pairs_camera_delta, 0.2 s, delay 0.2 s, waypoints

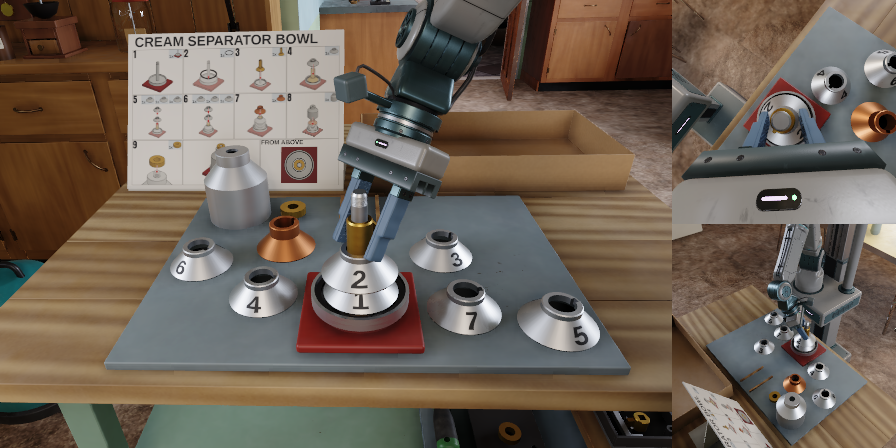R 26 18 527, -36 92 16, -64 -36 68, 43. Base. Camera 393, -3 -87 -50

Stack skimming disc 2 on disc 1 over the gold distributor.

position x=+1 y=+17 z=+9 rotation rx=-0.1 ry=+0.8 rz=+0.2 grip=-10 | base forward=+0 left=+0 turn_left=+0.0
